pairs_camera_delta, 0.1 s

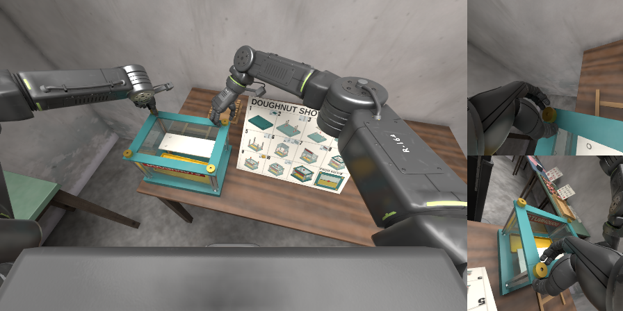R -32 -122 613, 0 52 86, -86 44 -27, 34, tips 12 16 104, 20 62 105, 6 63 105, -8 33 55, -18 33 50. L -294 -167 641, -1 52 85, 58 70 -43, 34, tips 13 -16 104, 20 -63 105, 5 -62 106, -9 -34 56, -18 -33 50. Base. Head 0 58. Camera 668, 0 -52 -85

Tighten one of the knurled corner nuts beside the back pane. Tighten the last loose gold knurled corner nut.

R: position x=+0 y=+2 z=+2 rotation rx=+0.0 ry=+0.0 rz=-0.1 grip=-8 thumb thumb_x=+0 thumb_y=+5 thumb_z=+0 index index_x=+0 index_y=-4 index_z=+0 middle middle_x=+0 middle_y=-4 middle_z=+0 ring ring_x=+0 ring_y=+0 ring_z=+0 little little_x=+0 little_y=+0 little_z=-1 | L: position x=+0 y=+1 z=+3 grip=-10 thumb thumb_x=+0 thumb_y=-5 thumb_z=+0 index index_x=+0 index_y=+5 index_z=+0 middle middle_x=+0 middle_y=+6 middle_z=+0 ring ring_x=+0 ring_y=+0 ring_z=-1 little little_x=-1 little_y=+0 little_z=-1 | base forward=+0 left=+0 turn_left=+0.0
